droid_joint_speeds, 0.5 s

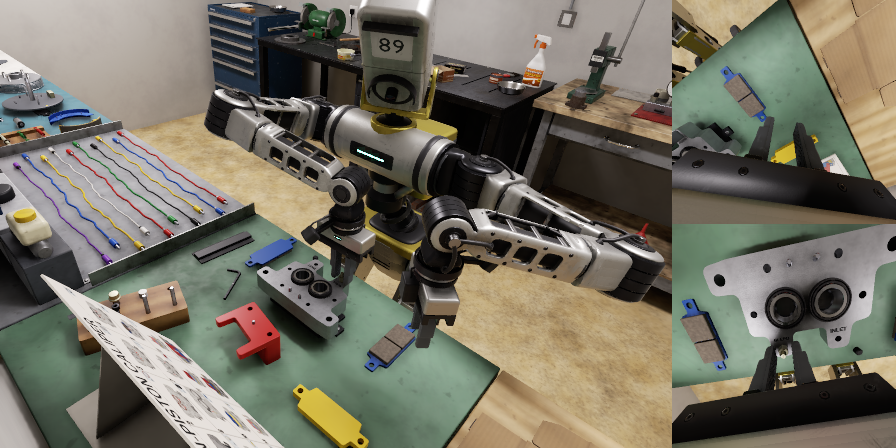R joints 107 -2 -99 106 -76 76 102, 280 84 85, 0 0 -100, 4 -100 0, 22. L joints 93 75 -76 121 99 -104 2, 349 310 146, 0 0 -100, 72 70 0, 28. Torso joints 360. Base. Camera 809 505 664, -63 -54 -56, -67 74 6

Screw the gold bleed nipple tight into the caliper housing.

[-0.12, 0.01, 0.09, 0.00, -0.10, 0.13, -1.98, 0.80, 0.00, 0.00, 0.00, 0.00, 0.00, 0.00, 0.00, 0.74, 0.001, 0.000, 0.000, 0.000]
